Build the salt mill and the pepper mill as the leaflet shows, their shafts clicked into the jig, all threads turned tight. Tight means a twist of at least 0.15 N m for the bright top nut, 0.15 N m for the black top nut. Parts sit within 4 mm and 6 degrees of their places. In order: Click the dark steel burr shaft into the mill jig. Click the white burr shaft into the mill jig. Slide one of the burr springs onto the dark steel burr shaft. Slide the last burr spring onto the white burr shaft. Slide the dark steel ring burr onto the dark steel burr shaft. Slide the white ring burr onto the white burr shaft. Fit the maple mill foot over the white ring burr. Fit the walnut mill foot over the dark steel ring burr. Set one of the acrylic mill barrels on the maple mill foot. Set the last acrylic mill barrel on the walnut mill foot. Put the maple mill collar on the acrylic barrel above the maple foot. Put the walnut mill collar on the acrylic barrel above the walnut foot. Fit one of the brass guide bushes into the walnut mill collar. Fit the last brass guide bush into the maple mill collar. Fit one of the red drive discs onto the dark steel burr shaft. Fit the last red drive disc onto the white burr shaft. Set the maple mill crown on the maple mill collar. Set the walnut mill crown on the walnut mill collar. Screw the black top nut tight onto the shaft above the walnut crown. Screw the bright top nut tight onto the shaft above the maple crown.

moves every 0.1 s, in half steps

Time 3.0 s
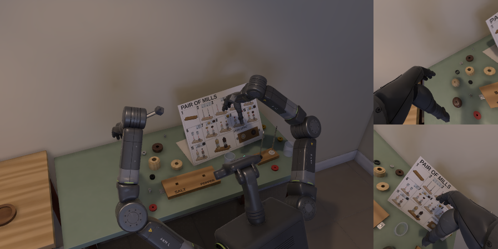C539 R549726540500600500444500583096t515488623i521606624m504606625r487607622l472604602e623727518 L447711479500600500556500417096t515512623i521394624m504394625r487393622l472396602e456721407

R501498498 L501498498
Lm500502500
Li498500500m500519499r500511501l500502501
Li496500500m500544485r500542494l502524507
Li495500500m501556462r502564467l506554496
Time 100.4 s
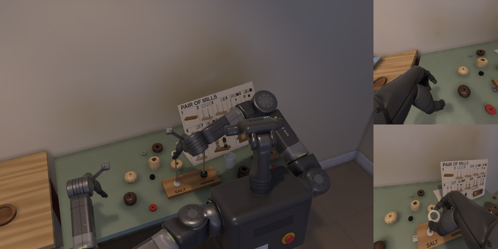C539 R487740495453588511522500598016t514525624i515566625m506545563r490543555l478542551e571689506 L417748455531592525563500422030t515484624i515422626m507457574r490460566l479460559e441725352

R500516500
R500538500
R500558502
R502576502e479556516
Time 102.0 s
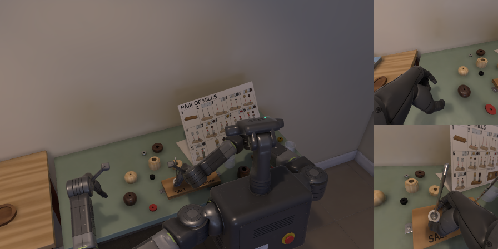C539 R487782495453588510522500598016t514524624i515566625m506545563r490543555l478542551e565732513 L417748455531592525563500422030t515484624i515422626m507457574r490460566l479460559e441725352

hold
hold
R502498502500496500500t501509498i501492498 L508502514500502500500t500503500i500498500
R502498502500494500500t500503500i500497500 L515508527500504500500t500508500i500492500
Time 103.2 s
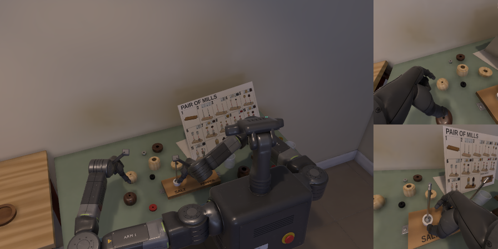C539 R492771495453588510521500598030t514516624i515577625m506543569r490542559l478540553e568728515 L434761490540590518542500409056t515502624i515405626m507457574r490460566l479460559e427727378

R545404496502498500500m500500506r500498507l501499506e530388505 L551534601503520496500
R547394496502496502500r500500504e543356498 L553534601502520498500
R553392500500494500500r500501503l500499504e559352488 L551532599502520498500e491520606
R557390502500494500500m500500501r500500502l500500502e575358481 L553532599503520496500e497516605
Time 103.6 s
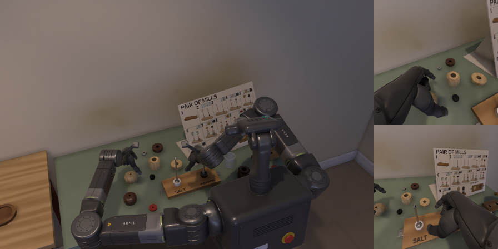C539 R501752495452587510518499598030t514515624i515578625m506543573r490542564l479539559e576704516 L444768509544589513529499404056t515502624i515405626m507457574r490460566l479460559e423731399

R564396508500494500500e586394487 L549530596503518496500
R573406513500494500500 L547530590503516496500
R581414523498494500500r500499501 L536522570502514498500
R588426528500492498500 L525516543
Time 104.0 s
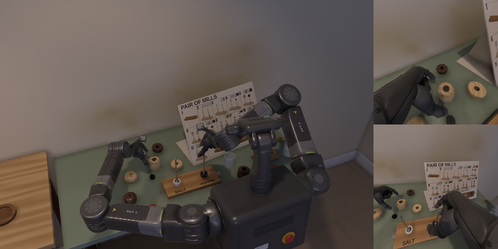C539 R515735498452587507515500599030t514515624i515578625m506543574r490540566l478539559e595688515 L452774525547588509519500402056t515502624i515405626m507457574r490460566l479460559e425734417

R596438534500492498500r500500501 L513504521500504500500
R601450537500492498500
R606468544500494498500
R607482548500494498500 L502498498
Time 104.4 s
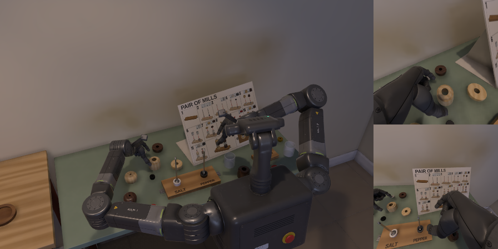C539 R534726505453588505510499600030t514515624i515578625m506543574r490540566l479539559e619689516 L453774526547588508518500402056t515502624i515405626m507457574r490460566l479460559e425735420

R611494551501494496500
R610504553499492496500
R611512551499492496500e639564460
R607518550e630574455
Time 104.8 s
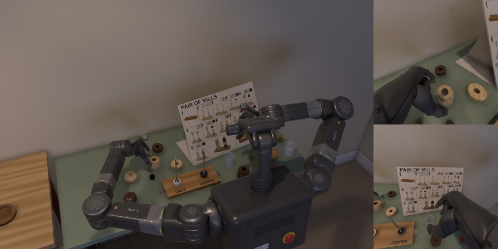C539 R554728515454589503505499600030t514515624i515578625m506543574r490540566l479539559e646700512 L453774527547588508518500402056t515502624i515405626m507457574r490460566l479460559e425735420

R607522548500494498500
R607528548501494496500
R607530546501494496500
R607532546501496496500
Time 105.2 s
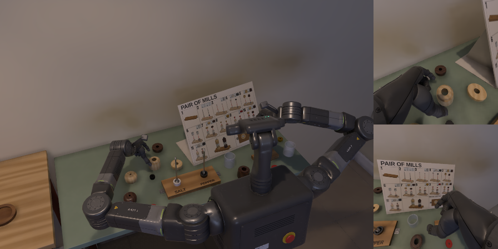C539 R574733525456590501501499600030t514515624i515578625m506543574r490540566l479539559e668715499 L453774527547588508518500402056t515502624i515405626m507457574r490460566l479460559e425735420

R606532544501496496500
R606534542501496496500
R607532538501494496500
R609532536
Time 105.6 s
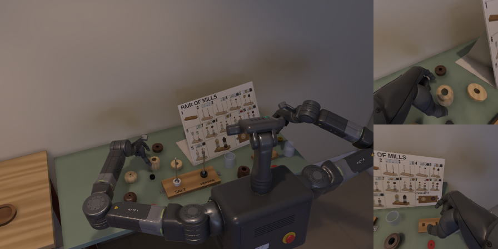C539 R595740533458591499497499600030t514515624i515578625m506543574r490540566l479539559e682725480 L453774527547588508518500402056t515502624i515405626m507457574r490460566l479460559e425735420

R612528533501496496500
R610528530501496496500e529526418
R613524527501496496500e522528427
R613520525500496498500
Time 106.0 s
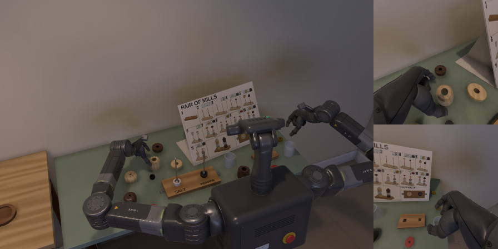C539 R616745539460591498495499600030t514515624i515578625m506543574r490540566l479539559e688730464 L453774527547588508518500402056t515502624i515405626m507457574r490460566l479460559e425735420

R610514520500496498500
R605512515501496496500
R581506511501496496500
R556502506
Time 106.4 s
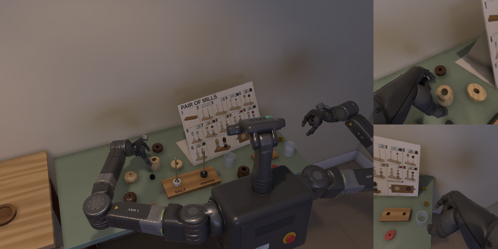C539 R634747542461592498492499600030t514515624i515578625m506543574r490540566l479539559e690732454 L453774526547588508518500402056t515502624i515405626m507457574r490460566l479460559e425735420

R526500503
hold
hold
R498498500
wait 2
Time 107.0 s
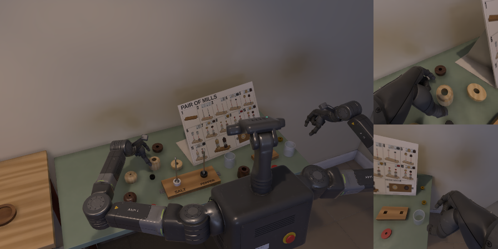C539 R637748542461592497492499600030t514515624i515578625m506543574r490540566l479539559e690732453 L453774527547588508518500402056t515502624i515405626m507457574r490460566l479460559e425735421

hold
R496498497 L498498498
hold
R496498497
L498498500
hold
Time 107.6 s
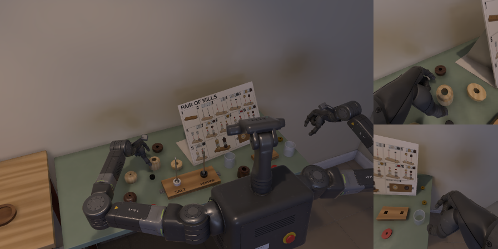C539 R636748542461592498492499600030t514515624i515578625m506543574r490540566l479539559e690732453 L453774526547588508518500402056t515502624i515405626m507457574r490460566l479460559e425735420

hold
L506510499t500495500i500503500
L512522500
L518536501t500495500i500503500
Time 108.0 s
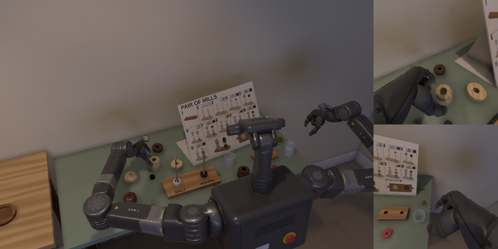C539 R636748542461592497492499600030t514515624i515578625m506543574r490540566l479539559e690732453 L454777527547588508518500402051t515498624i515408626m507457574r490460566l479460559e426736421

L520538502t500495500i500503500
L518534501t500495500i500503500
L514524501t500495500i500503500
Lt500495500i500503500
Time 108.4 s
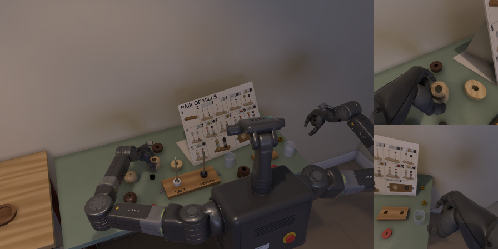C539 R636748542461592497492499600030t514515624i515578625m506543574r490540566l479539559e690732453 L457783527547588508518500402044t515492624i515411626m507457574r490460566l479460559e426738421

Lt500496500i500503500
Lt500496500i500503500
Lt500496500i500503500
Lt500496500i500503500
L500500500i500503500
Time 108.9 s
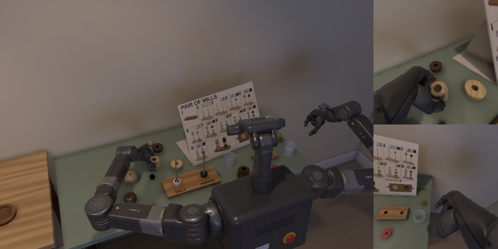C539 R636748542461592497492499600030t514515624i515578625m506543574r490540566l479539559e690732453 L458783527547588508518500402036t515487624i515416626m507457574r490460566l479460559e426739422

Lt500497500i500504500
Lt500497500
Lt500497500i500504500
Lt500498500i500502500
Lt500493499i500508499m500500498r500500498l500500499
L498494498t501487498i501513498m500500497r500500497l500500497
L498484498t501487498i501514498m500500497
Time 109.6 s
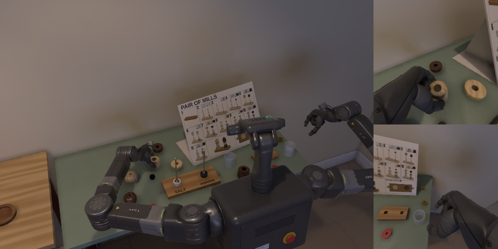C539 R636748542461592497492499600030t514515624i515578625m506543574r490540566l479539559e690732453 L458783527547588508518500402032t515485624i515420625m507456572r490460565l479460558e426739422

L503466494t501484498i501515498m500500497r500500497
L508446489502502500500m500500497r500500497l501500498
L518426477502506500500m500500497l501499498
L529410463500510500500m500500497r500500497l500499498
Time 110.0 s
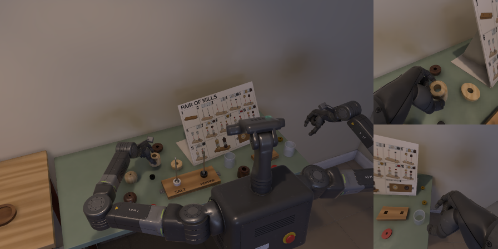C539 R636748542461592497492499600030t514515624i515578625m506543574r490540566l479539559e690732453 L459775525547588508516500401031t515484624i515420625m507456568r490460561l479460555e425736420

L540400450500512500500m500500497r500500497l500500498
L545396443500512500500e493460472
L548396440500514500500m500500497r500499497l500500498
L548396440498514500500
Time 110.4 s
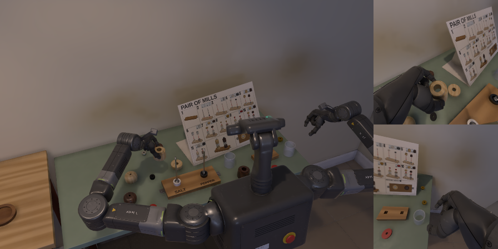C539 R636748542461592497492499600030t514515624i515578625m506543574r490540566l479539559e690732453 L467755515547588505509501400031t515484624i515420625m507456565r491460558l479460553e424729415

L550398440498514498500
L550398440500516498500m500499499r499499499l500499499
L552410438500518498500
L556426437500520500500
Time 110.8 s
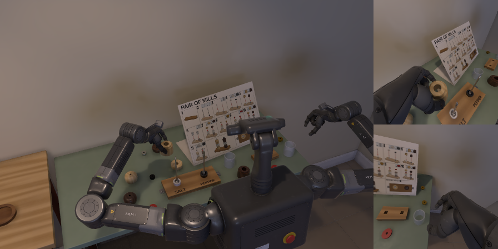C539 R636748542461592497492499600030t514515624i515578625m506543574r490540566l479539559e690732453 L477737504548588500499501400031t515484624i515420625m507456563r490458557l478459552e424724412

L551456444498518500500m500499499r500498499l500499499e501480494
L538488458498516500500
L521512475498510498500
L508518489500506498500
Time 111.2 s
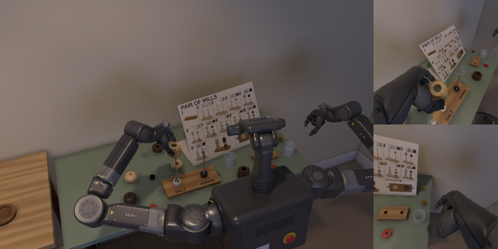C539 R636748542461592497492499600030t514515624i515578625m506543574r490540566l479539559e690732453 L485732495547588495489500401032t515484624i515420625m507455562r490457556l478458551e424722410

L500514498
hold
hold
L498500500
hold
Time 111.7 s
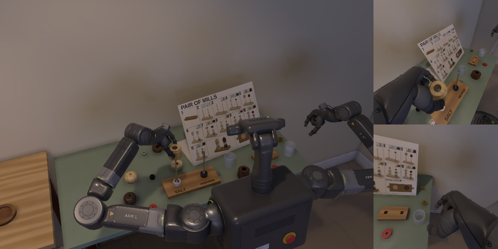C539 R636748542461592498492499600030t514515624i515578625m506543574r490540566l479539559e690732453 L485735495548588494488500401032t515484624i515420625m507455562r490457556l478458551e424723410

hold
hold
L500506500
L500518500
L500542500t500485497
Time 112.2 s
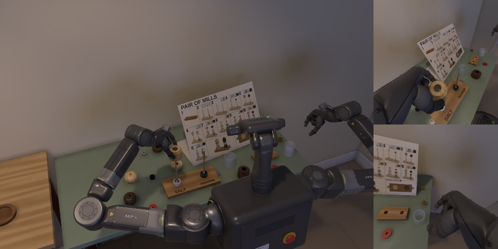C539 R636748542461592498492499600030t514515624i515578625m506543574r490540566l479539559e690732453 L485737495548588494488500401032t515484624i515420625m507455562r490457556l478458551e423723409

L500566500
L500586500
L498596500
L498600500
